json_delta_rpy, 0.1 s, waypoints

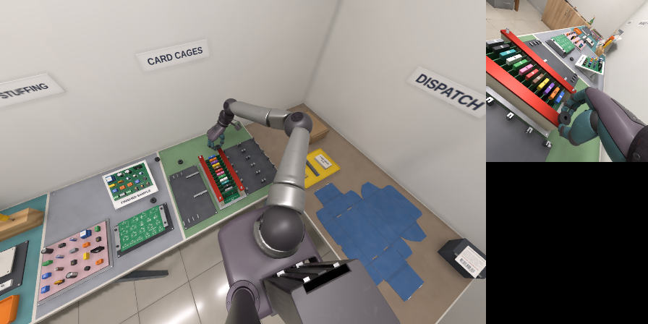R 596 63 111, 0 0 -100, -25 97 0, 21, tips 15 29 123, 24 66 125, 6 65 125, -10 42 56, -22 42 51. Base. Camera 9 129 824, 52 -19 -84, -34 -94 0

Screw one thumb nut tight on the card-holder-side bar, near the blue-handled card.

{"arm": {"position": {"x": 0.3, "y": -0.7, "z": -4.4}, "grip": 0.07, "thumb": {"thumb_x": 1.4, "thumb_y": 13.4, "thumb_z": -3.8}, "index": {"index_x": -1.2, "index_y": -7.6, "index_z": -2.0}, "middle": {"middle_x": -0.2, "middle_y": -6.5, "middle_z": -2.3}, "ring": {"ring_x": -0.2, "ring_y": 0.2, "ring_z": -0.1}, "little": {"little_x": 0.4, "little_y": 0.0, "little_z": -0.2}}, "base": {"forward": 0.2, "left": 0.1, "turn_left": 0.0}}
